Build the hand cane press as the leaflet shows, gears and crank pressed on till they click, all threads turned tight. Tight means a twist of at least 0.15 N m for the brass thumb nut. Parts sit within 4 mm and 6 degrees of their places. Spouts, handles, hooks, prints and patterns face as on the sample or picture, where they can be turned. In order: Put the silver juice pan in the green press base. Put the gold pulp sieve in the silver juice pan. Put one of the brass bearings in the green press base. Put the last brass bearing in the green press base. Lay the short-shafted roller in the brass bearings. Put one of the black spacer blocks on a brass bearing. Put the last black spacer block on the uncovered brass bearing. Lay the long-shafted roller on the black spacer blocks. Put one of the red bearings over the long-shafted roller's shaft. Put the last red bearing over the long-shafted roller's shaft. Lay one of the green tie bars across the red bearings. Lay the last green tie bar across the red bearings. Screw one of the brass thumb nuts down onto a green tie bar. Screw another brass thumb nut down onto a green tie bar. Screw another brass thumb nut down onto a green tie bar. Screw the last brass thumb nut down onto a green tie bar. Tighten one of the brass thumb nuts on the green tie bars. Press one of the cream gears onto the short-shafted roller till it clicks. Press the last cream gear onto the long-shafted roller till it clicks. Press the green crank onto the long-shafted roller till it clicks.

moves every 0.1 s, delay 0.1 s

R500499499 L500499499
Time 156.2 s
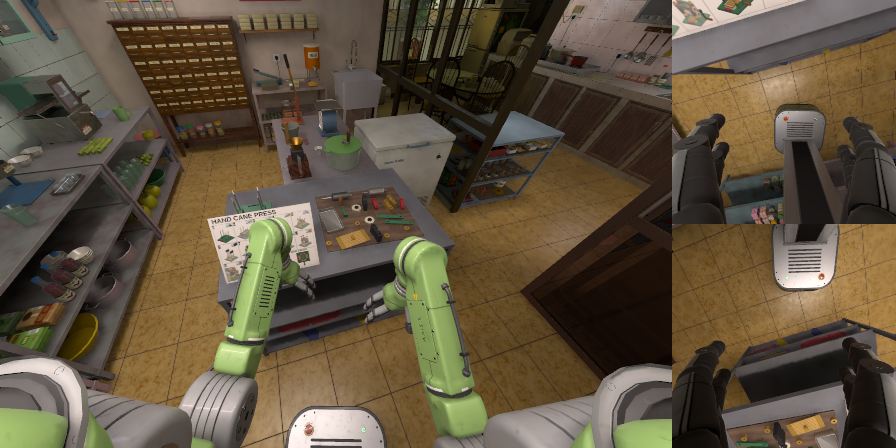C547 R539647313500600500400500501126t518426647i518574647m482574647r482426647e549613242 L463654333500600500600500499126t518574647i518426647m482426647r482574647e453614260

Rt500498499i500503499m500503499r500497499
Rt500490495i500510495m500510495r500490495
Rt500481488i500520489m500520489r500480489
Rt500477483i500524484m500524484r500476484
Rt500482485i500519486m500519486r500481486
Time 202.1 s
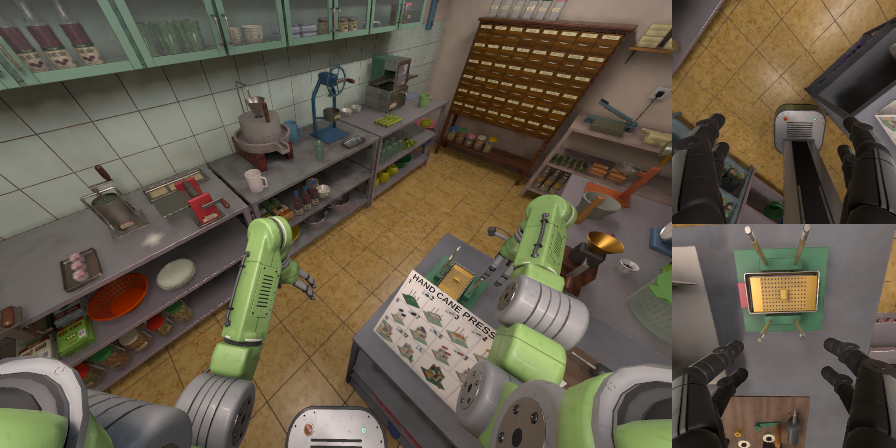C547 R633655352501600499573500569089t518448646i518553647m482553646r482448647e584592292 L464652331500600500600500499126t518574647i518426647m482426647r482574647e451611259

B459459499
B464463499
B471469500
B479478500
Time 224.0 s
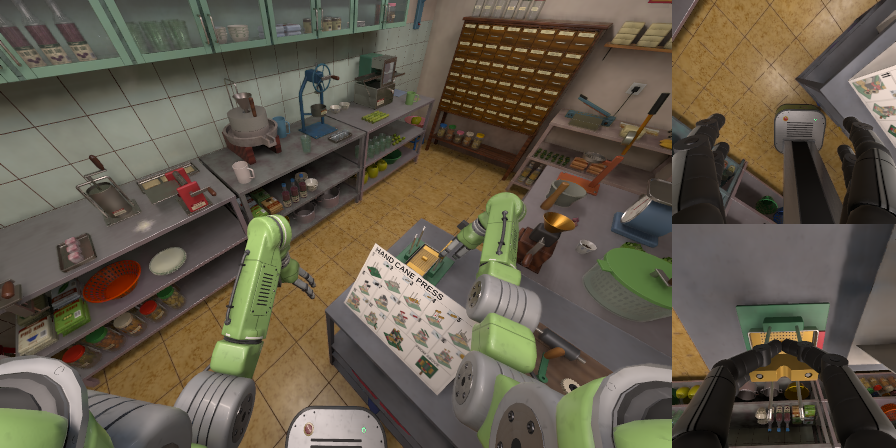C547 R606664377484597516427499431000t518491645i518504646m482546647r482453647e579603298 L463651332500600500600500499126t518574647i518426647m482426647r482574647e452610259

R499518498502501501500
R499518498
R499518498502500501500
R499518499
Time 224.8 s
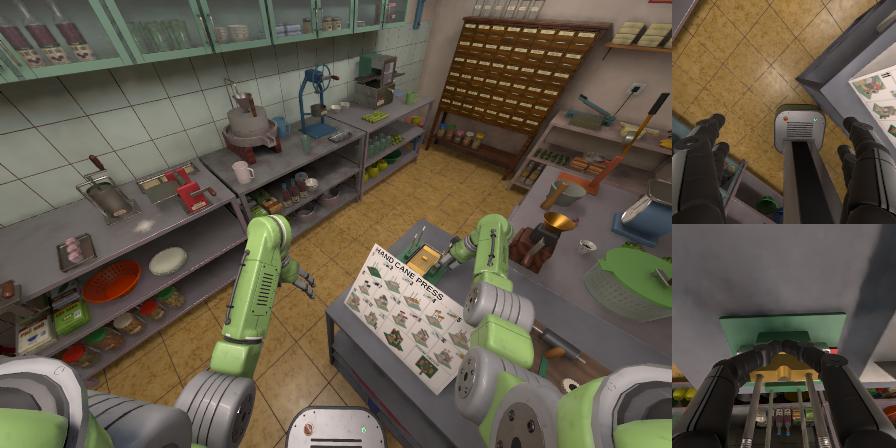C547 R606682376481596519427499432000t518491645i518504646m482546647r482453647e580609298 L463652332500600500600500499126t518574647i518426647m482426647r482574647e452610259

R499510498
R499505498
R499501499
hold
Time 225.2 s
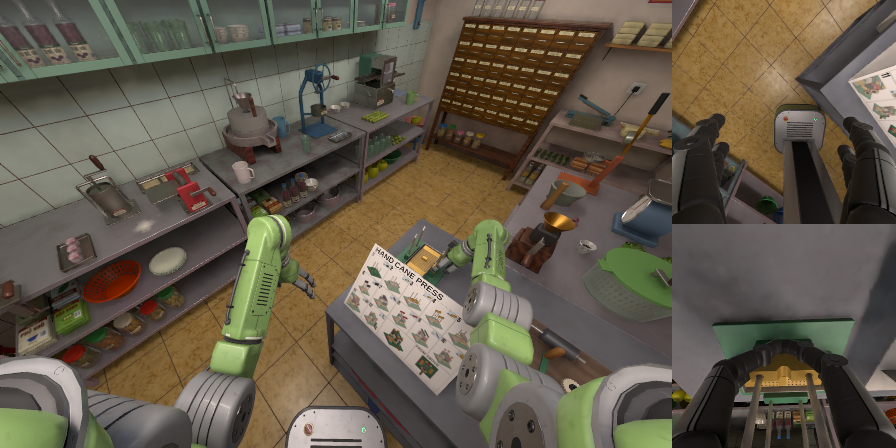C547 R606687377482596519427500432000t518491645i518504646m482546647r482453647e580610298 L463651332500600500600500499126t518574647i518426647m482426647r482574647e452610259

hold
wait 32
Rt500494502i500506501m500497500r500503500
Rt500473503i500529503m500503500r500498500
Rt500461502i500547501m500507500r500494500
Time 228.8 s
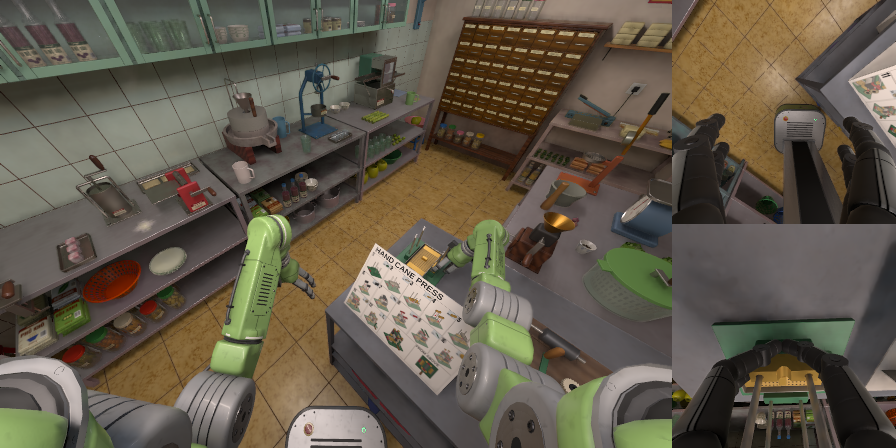C547 R606687377482596519427500432000t518490646i518505646m482546647r482453647e580610299 L463651332500600500600500499126t518574647i518426647m482426647r482574647e452610259

Rt500463499i500542499m500508500r500493500
hold
Rt500492498
Rm500501500
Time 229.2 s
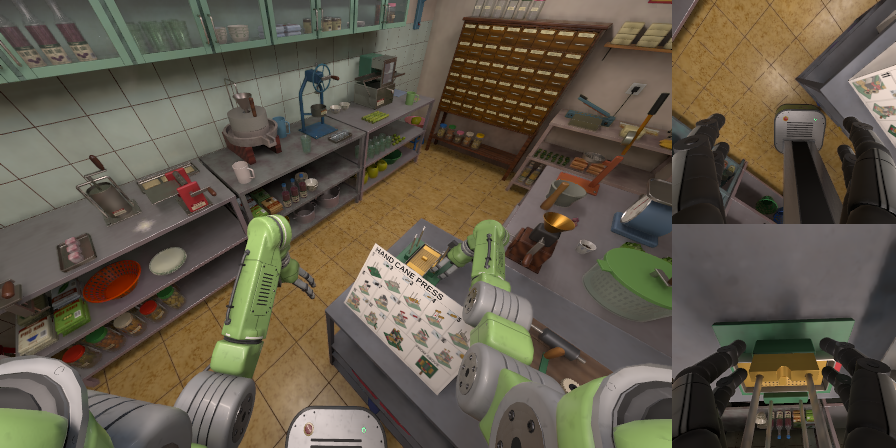C547 R606687377482596519427500432088t518447647i518551648m482554647r482446647e580610299 L463651332500600500600500499126t518574647i518426647m482426647r482574647e452610259

hold
hold
hold
R499497499
R499494499
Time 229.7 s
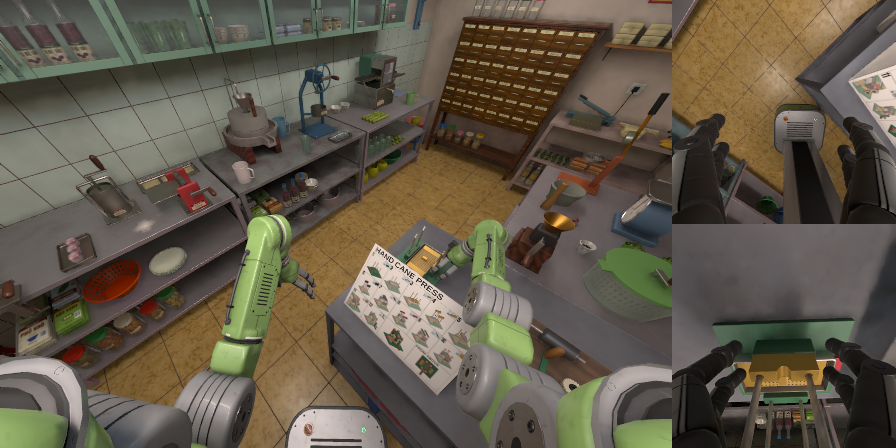C547 R606687377482596519427500432093t518446646i518554647m482555647r482446647e580610299 L463651332500600500600500499126t518574647i518426647m482426647r482574647e452610259

R499490498
R499486499
R499479499
R499472499
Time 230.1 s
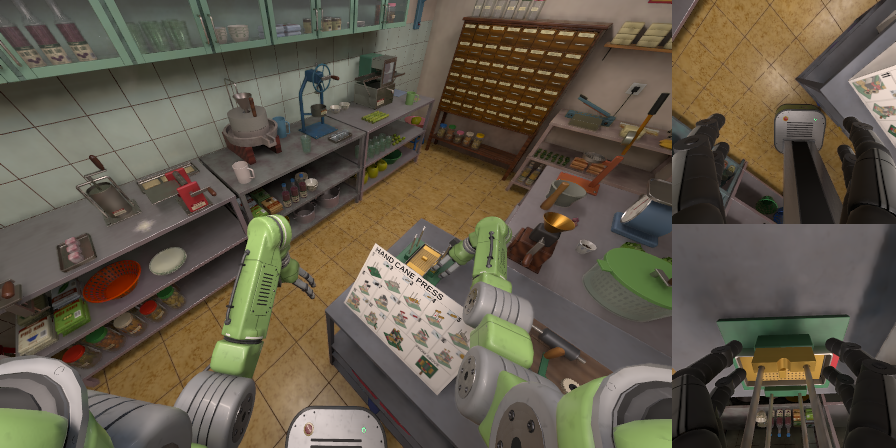C547 R606683377482596519427500432093t518446646i518555647m482555647r482446647e580610298 L463651332500600500600500499126t518574647i518426647m482426647r482574647e452610259

R499464499
R499458498
R499456499
R499458498
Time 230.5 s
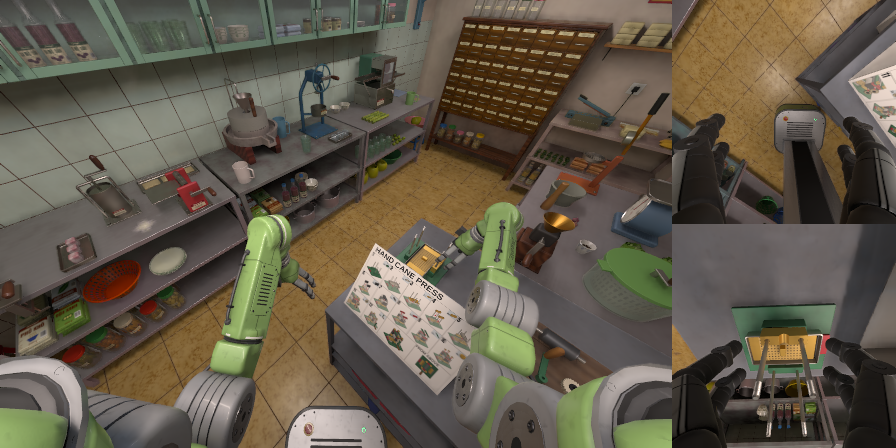C547 R606667377482596520427500432093t518446646i518555647m482555647r482446647e579606297 L463652332500600500600500499126t518574647i518426647m482426647r482574647e452610259

R499464499
R499472499
R499480499
R499486499
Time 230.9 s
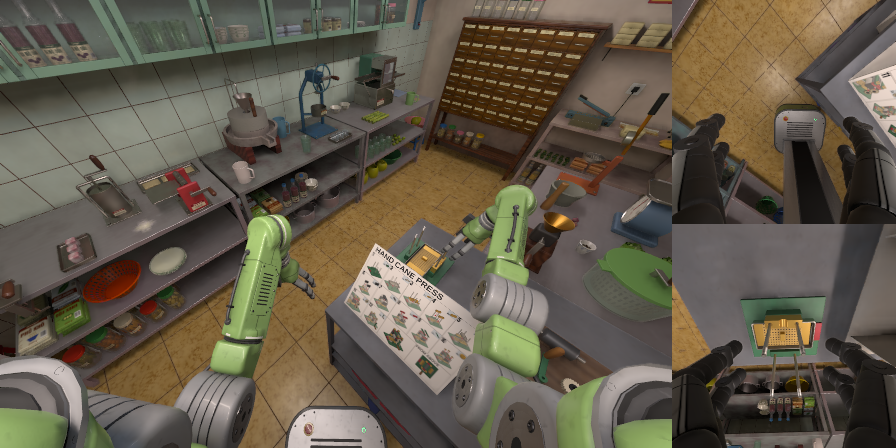C547 R606654377482596519427500432093t518446646i518555647m482555647r482446647e580600297 L463652332500600500600500499126t518574647i518426647m482426647r482574647e452610259

R501493496
R504497492
R509499485500502500500
R514500478500505500500
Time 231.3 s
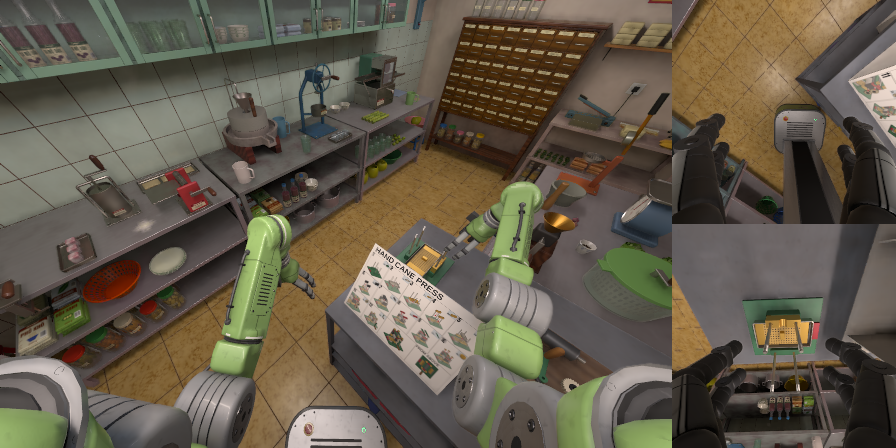C547 R608650374482596519427500432093t518446646i518555647m482555647r482446647e580599296 L463652332500600500600500499126t518574647i518426647m482426647r482574647e452610259

R521500470500510500500
R526501462500515500500e504513475
R531502456500522500500e502516470
R534503452500527500500
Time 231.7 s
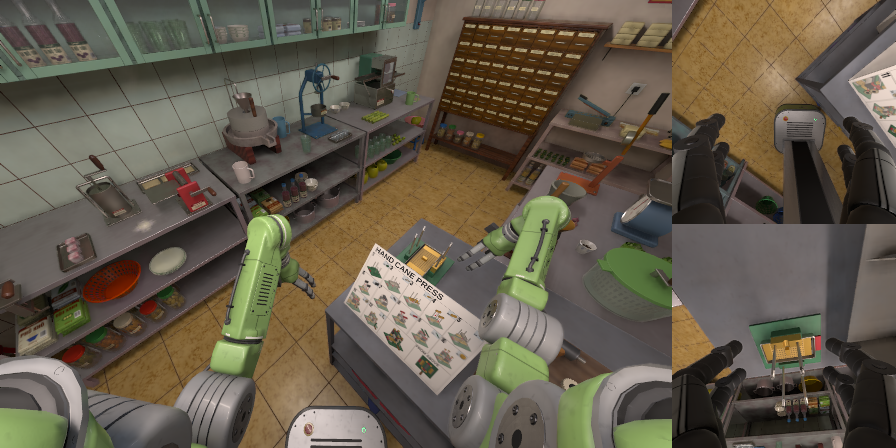C547 R618651361486596523416500446093t518446646i518555647m482555647r482446647e581603288 L463651332500600500600500499126t518574647i518426647m482426647r482574647e452610259

R535503451500531500500
R534504451500534500500
R534505451500537501500
R533505452499538500500
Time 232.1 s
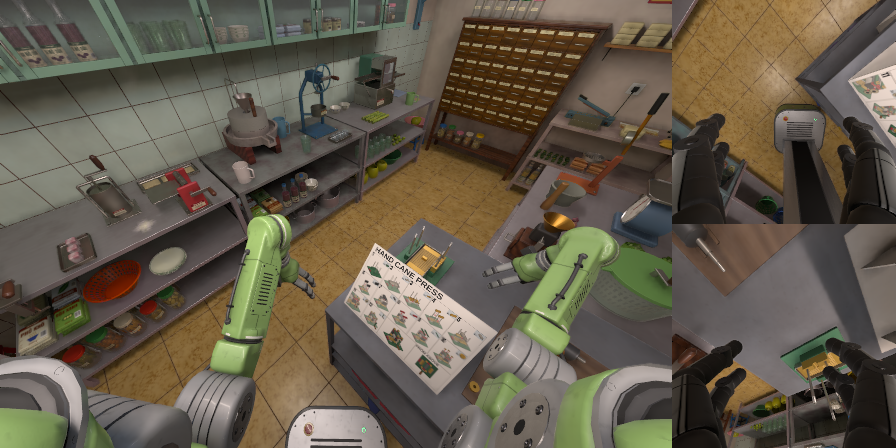C547 R634653341498596528400500492093t518446646i518555647m482555647r482445647e580609274 L463651333500600500600500499126t518574647i518426647m482426647r482574647e452610259

R532505454499538500500
R532506454500538500500
R532506455500539500500
R531505456499539499500
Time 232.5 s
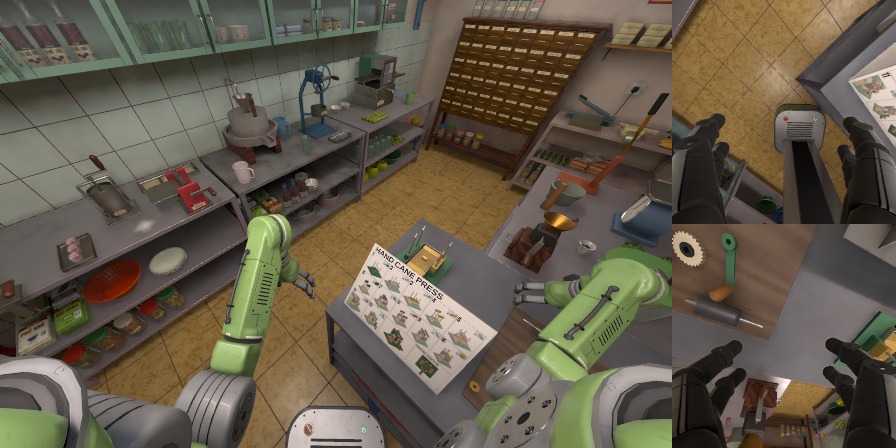C547 R649656321512596525412499548093t518446646i518555647m482555647r482445647e579611264 L463651333500600500600500499126t518574647i518426647m482426647r482574647e452610259

R531505457499539499500
R531505458500538499500
R531505457500538500500
R532505456499539500500
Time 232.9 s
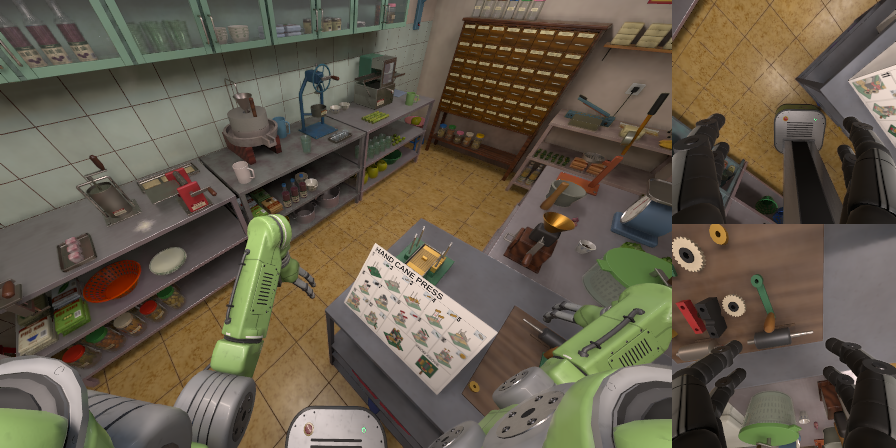C547 R663658302524596514453499588093t518446646i518555647m482555647r482445647e580612260 L463651333500600500600500499126t518574647i518426647m482426647r482574647e452610260

R533505455499539499500
R534505454499538499500
R535505453499537499500
R536504452500535499500
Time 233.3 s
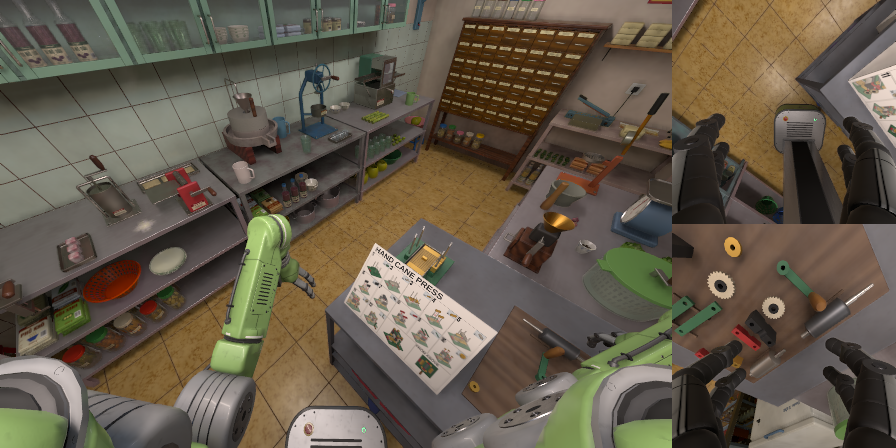C547 R678661282527596498509500600093t518446646i518555647m482555647r482445647e588610258 L463651333500600500600500499126t518574647i518426647m482426647r482574647e452610260

R536503452500532499500
R536502452499529499500
R534502454499524500500
R531501458500519499500
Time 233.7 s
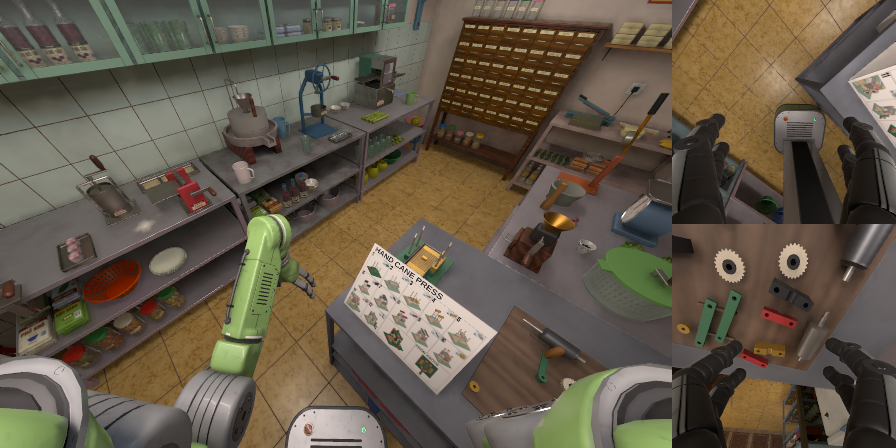C547 R692663264524596487549500587093t518446646i518555647m482555647r482445647e602604255 L463651333500600500600500499126t518574647i518426647m482426647r482574647e452610260

R525499465500512499500
R519499472500505499500
R513498481
R508499488
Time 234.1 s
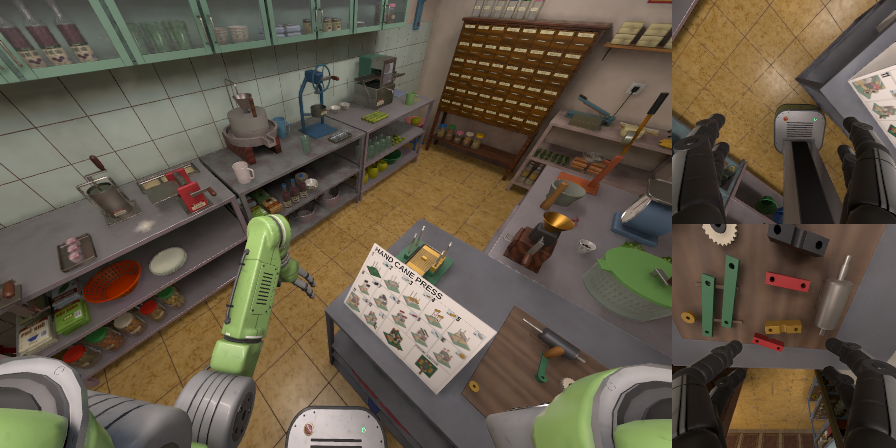C547 R704664247520596482566500575093t518446646i518555647m482555647r482445647e614597251 L463651333500600500600500499126t518574647i518426647m482426647r482574647e452610260

hold
R500499498500500500500
hold
hold
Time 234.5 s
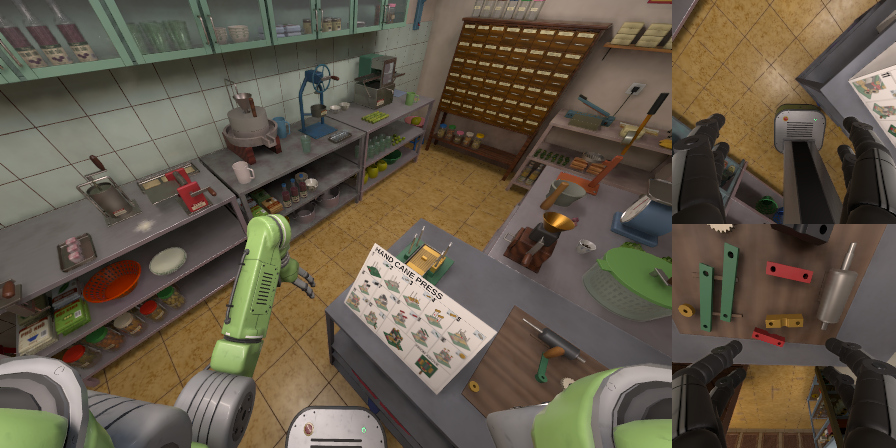C547 R706664245521596482566500575093t518446646i518555647m482555647r482445647e616596249 L463651333500600500600500499126t518574647i518426647m482426647r482574647e452610260

hold
R499502499e500504501 L499503499
R499509499e501512501 L499510499e500510500
R498517499e501520501 L499518499e500518500
R499522500e501524501 L499524499e500524500
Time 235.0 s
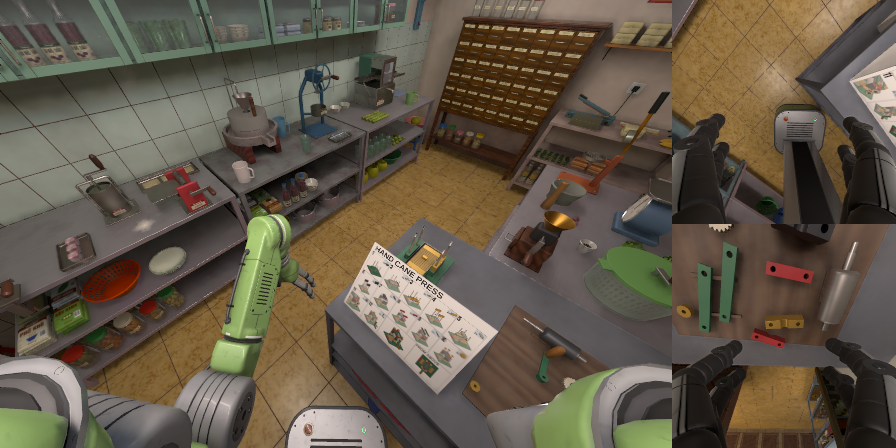C547 R706664245521596482566500576093t518446646i518555647m482555647r482445647e616596249 L463651333500600500600500499126t518574647i518426647m482426647r482574647e452610260

R499527500e501525501 L499527499e500526499
R499527499e501524501 L499528499e500526499
R499524499e501523500 L499525499e500525500
R499519499e501522500 L499520499e500522501
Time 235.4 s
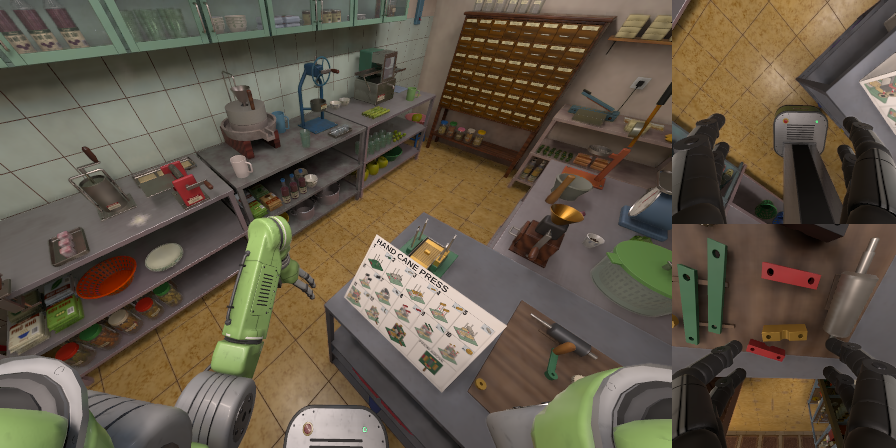C547 R706665245521596482566500576093t518446646i518555647m482555647r482445647e616597249 L463653333500600500600500499126t518574647i518426647m482426647r482574647e452611259

R499513499e500519500 L499513499e500517501
L499506499
L499501499
hold
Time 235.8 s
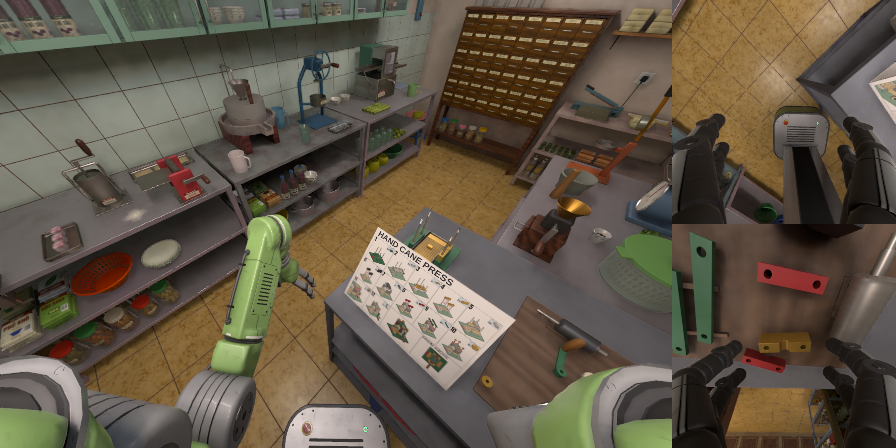C547 R706664245521596482565500576093t518446646i518555647m482555647r482445647e616597249 L463652333500600500600500499126t518574647i518426647m482426647r482574647e452611260

hold
hold
hold
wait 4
R499504499
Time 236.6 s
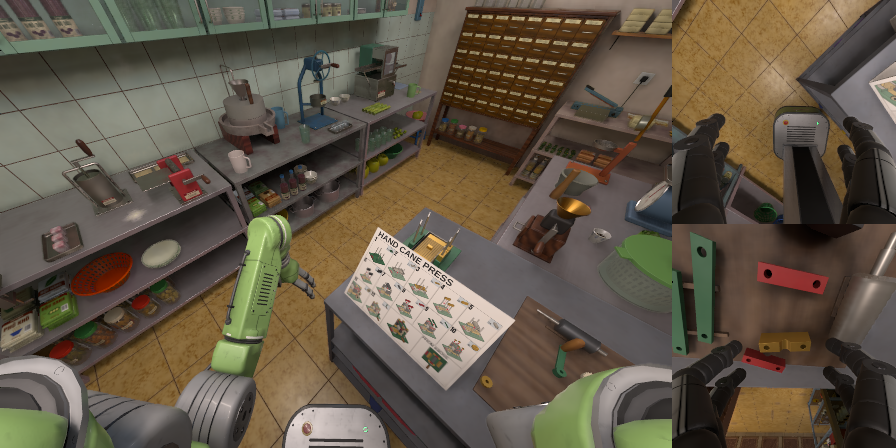C547 R706664245521596482566500576093t518446646i518555647m482555647r482445647e616597249 L463652333500600500600500499126t518574647i518426647m482426647r482574647e452611260

R499509500499500500500
R499515500
R499520500
R499521499500500499500
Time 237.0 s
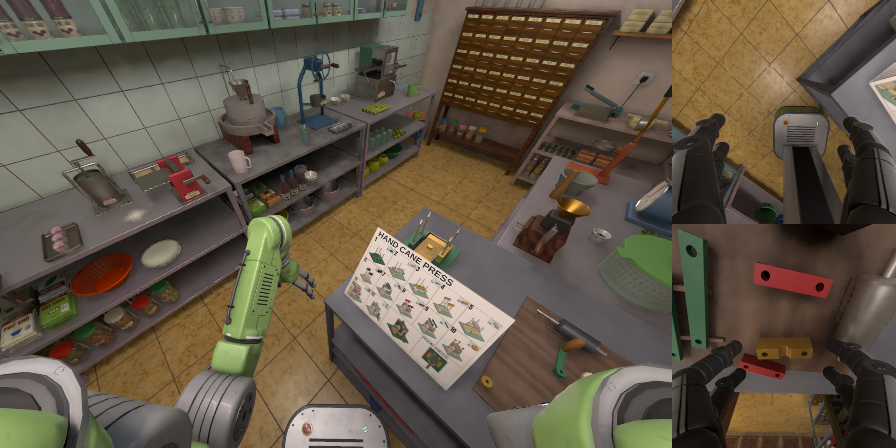C547 R706669245520596481566501576093t518446646i518555647m482555647r482445647e617598250 L463652333500600500600500499126t518574647i518426647m482426647r482574647e452611260

R499519499
R499514499
R498510499
hold
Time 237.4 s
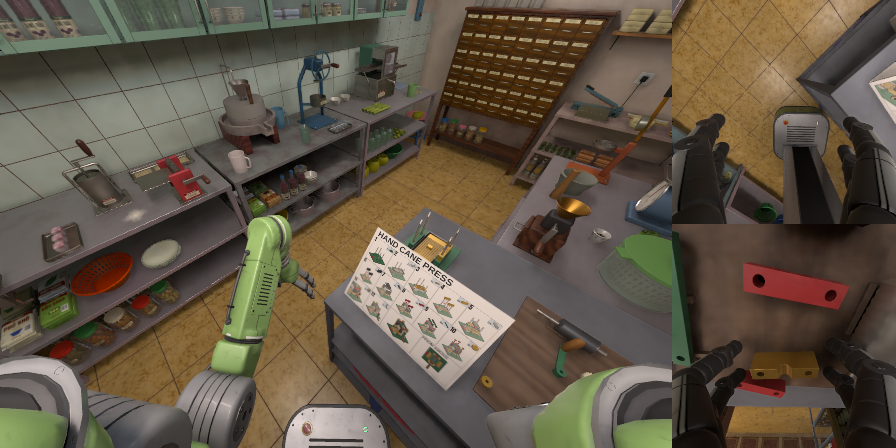C547 R706677245521596481566500575093t518446646i518555647m482555647r482445647e618601250 L463652333500600500600500499126t518574647i518426647m482426647r482574647e452611260

R499501499
hold
hold
Rt500504500i500498500m500498500r500503500
Rt500506500i500496500m500495500r500505500
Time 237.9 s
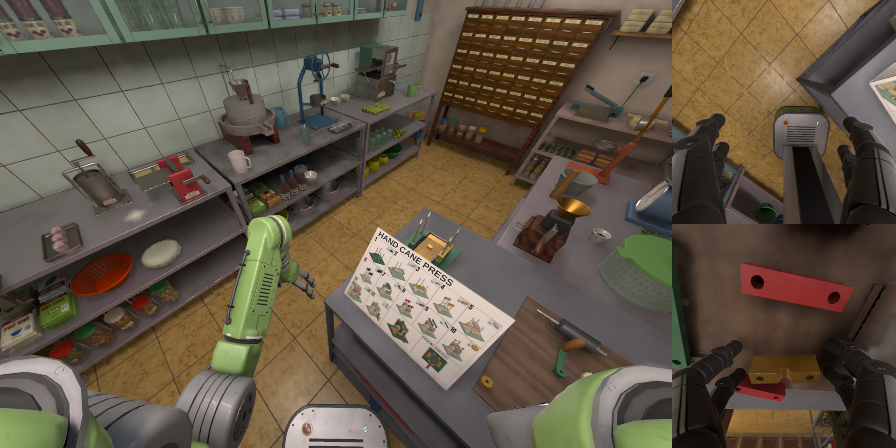C547 R706678245521596481566500576093t518446646i518555647m482555647r482446647e618601250 L463652333500600500600500499126t518574647i518426647m482426647r482574647e452611260

Ri500495500r500505500
Ri500495500m500495500r500505500
Ri500495500m500495500r500505500
Ri500495500m500495500r500505500
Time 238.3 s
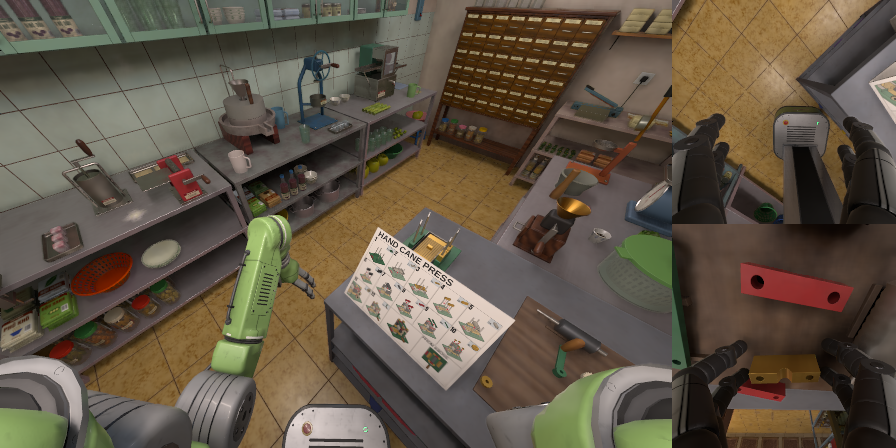C547 R706678245521596481566500576082t518452646i518549647m482549647r482451647e618601250 L463652333500600500600500499126t518574647i518426647m482426647r482574647e452611260

Rt500502500i500495500m500495500r500505500
Rt500503500i500495500m500501500r500501500
Rt500504500i500495500m500501500r500499500
Ri500495500r500499500
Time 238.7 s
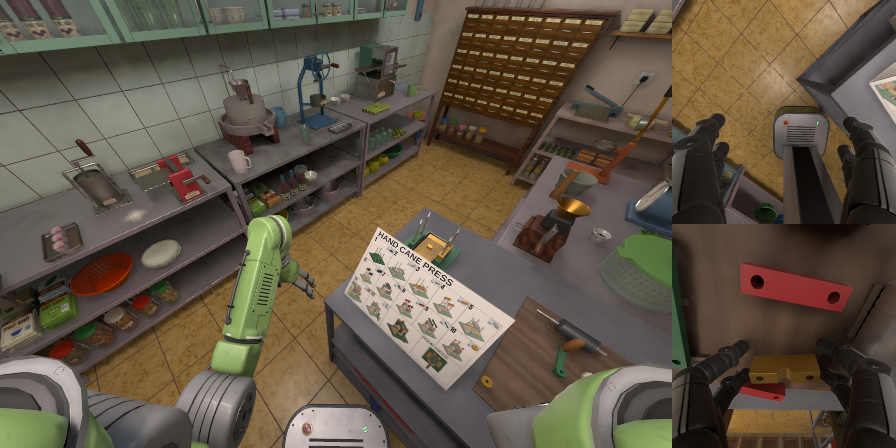C547 R706678245521596481566500576075t518453646i518544647m482548647r482453647e618601250 L463652333500600500600500499126t518574647i518426647m482426647r482574647e452611260

Rt500504500i500495500r500501500
Rt500505500i500495500r500501500
Rt500505500i500495500
Rt500505500i500495500
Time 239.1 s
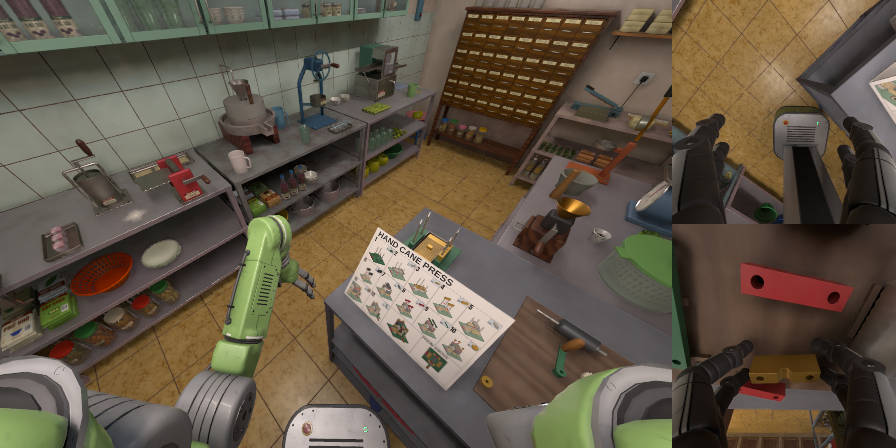C547 R706678245521596481566500576062t518459646i518538647m482549647r482453646e618601250 L463652333500600500600500499126t518574647i518426647m482426647r482574647e452611260

Rt500505500i500495500
Rt500505500i500495500
Rt500504500i500495500
Rt500504500i500495500
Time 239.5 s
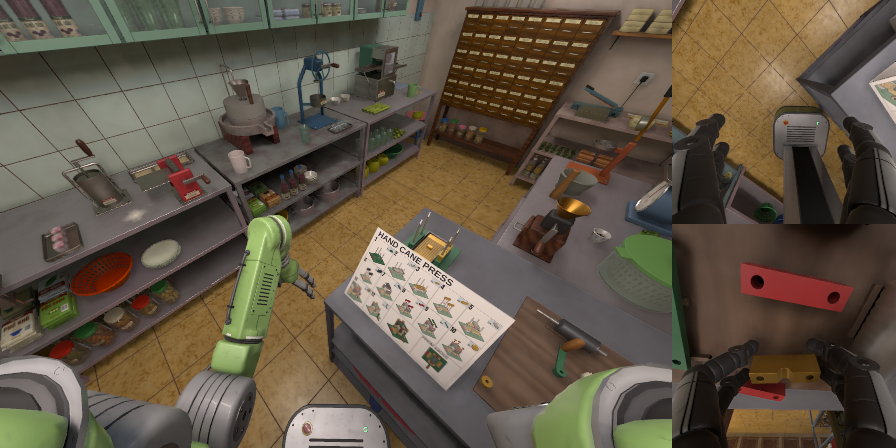C547 R706678245521596481566500576050t518466646i518532647m482549647r482453646e618601250 L463652333500600500600500499126t518574647i518426647m482426647r482574647e452611260

Rt500504500i500495500
Rt500504500i500495500
Rt500504500i500495500
Rt500504500i500495500
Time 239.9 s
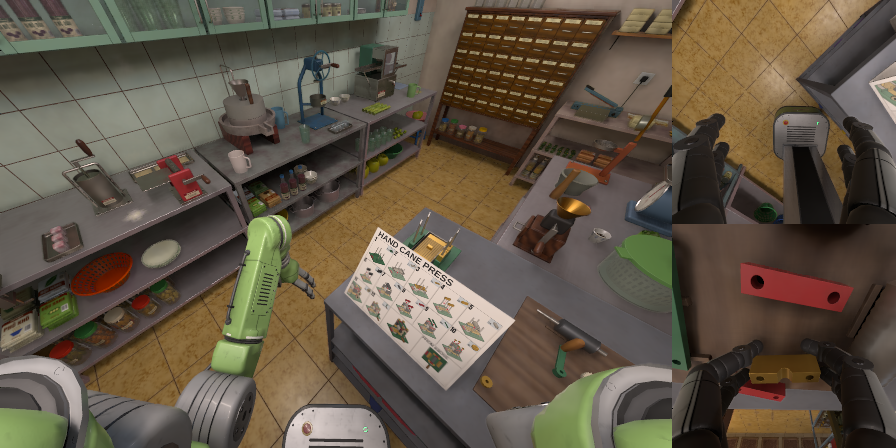C547 R706678245521596481566500576040t518470646i518526647m482549647r482453646e618601250 L463652333500600500600500499126t518574647i518426647m482426647r482574647e452611260

Rt500504500i500495500
Rt500504500i500495500
Rt500504500i500495500
Rt500504500i500495500
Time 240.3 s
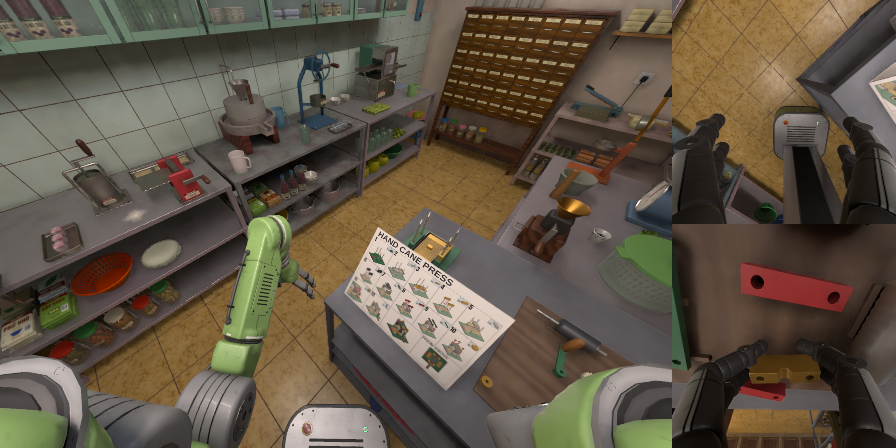C547 R706678245521596481566500576030t518475646i518521647m482549647r482453646e618601250 L463652333500600500600500499126t518574647i518426647m482426647r482574647e452611260

Rt500504500i500495500
Rt500504500i500495500
Rt500504500i500494500
Rt500504500i500494500
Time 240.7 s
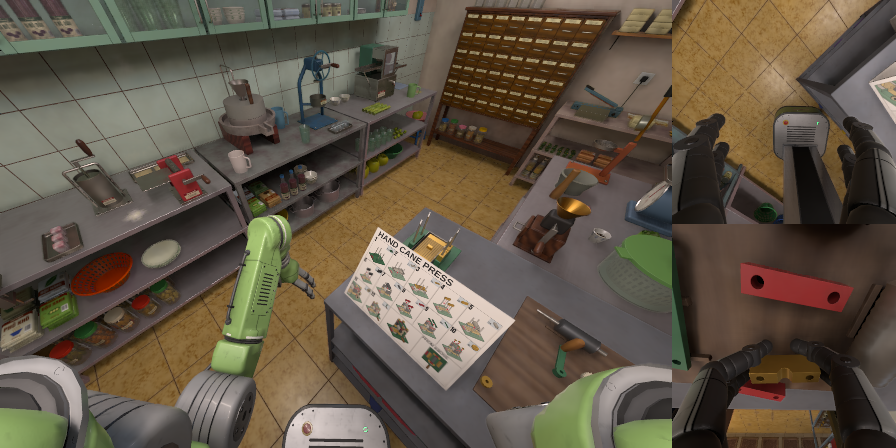C547 R706678245521596481566500576017t518481646i518514647m482549647r482453646e618601250 L463652333500600500600500499126t518574647i518426647m482426647r482574647e452611260

Rt500504500i500494500
Rt500504501i500494500
Rt500504500i500494499
Rt500505500i500496500
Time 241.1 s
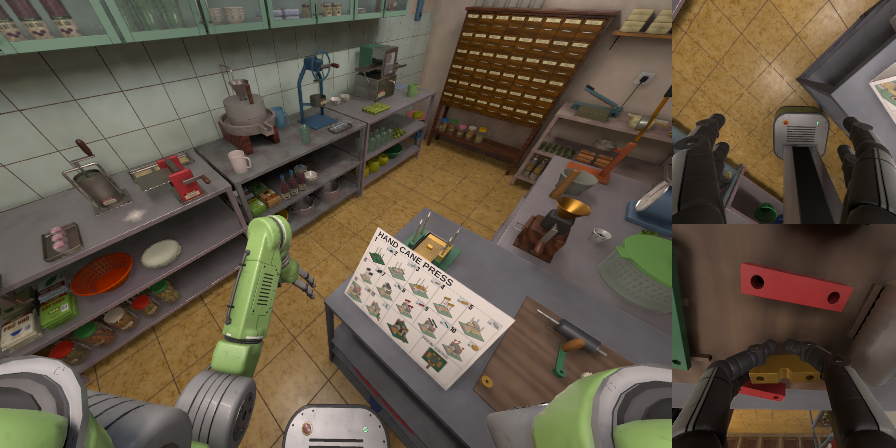C547 R706678245521596481566500576005t518486647i518507647m482549647r482453646e618601250 L463652333500600500600500499126t518574647i518426647m482426647r482574647e452611260

Rt500505500i500498500
Rt500505500
Rt500505500
Rt500502499i500498499m500499500r500501500
